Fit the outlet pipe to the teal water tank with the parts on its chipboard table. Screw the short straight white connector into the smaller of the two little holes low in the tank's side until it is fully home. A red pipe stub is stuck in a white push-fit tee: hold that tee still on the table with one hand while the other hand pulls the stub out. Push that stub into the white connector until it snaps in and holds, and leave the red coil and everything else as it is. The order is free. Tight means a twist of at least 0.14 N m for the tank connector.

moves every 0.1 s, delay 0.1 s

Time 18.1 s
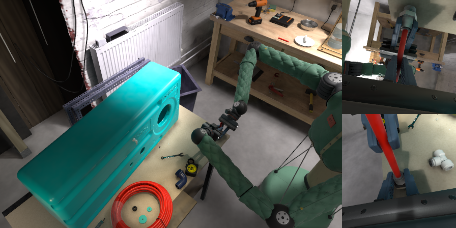C549 R579797471438550439430500572022e659741618 L581777472565544562431500572010e625766340

L502500500
hold
hold
L501502499
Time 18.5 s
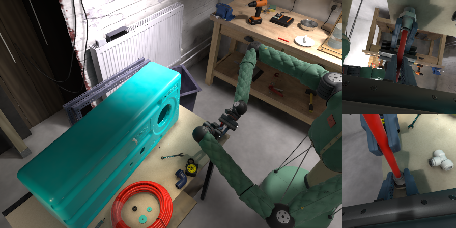C549 R579797471438550440430500572022e659741618 L581778473563548561431500572010e624764340

L501506499
L501508499
L501507499
L501505499
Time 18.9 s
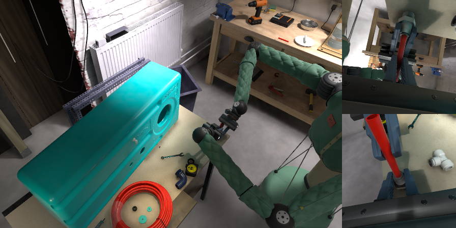C549 R579797471438550440430500572022e659741618 L581780473563548561431500572010e625765340

L501502499499500501511
hold
L501499499500500500500
hold
